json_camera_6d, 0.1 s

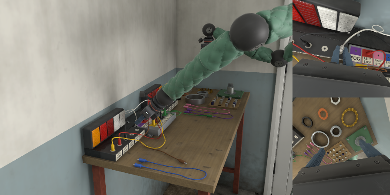R 430 -258 1961, 3 95 30, 74 -22 63, 110. L -39 119 1387, -62 60 51, 43 -28 86, 12. Camera 604, -3 -95 -30
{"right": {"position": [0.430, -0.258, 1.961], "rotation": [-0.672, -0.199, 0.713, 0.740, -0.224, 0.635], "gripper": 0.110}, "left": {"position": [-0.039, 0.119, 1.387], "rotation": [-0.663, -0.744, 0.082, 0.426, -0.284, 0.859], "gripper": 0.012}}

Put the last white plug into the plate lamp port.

{"right": {"position": [0.430, -0.258, 1.962], "rotation": [-0.672, -0.197, 0.714, 0.740, -0.224, 0.635], "gripper": 0.110}, "left": {"position": [-0.036, 0.120, 1.387], "rotation": [-0.665, -0.743, 0.076, 0.418, -0.286, 0.862], "gripper": 0.000}}
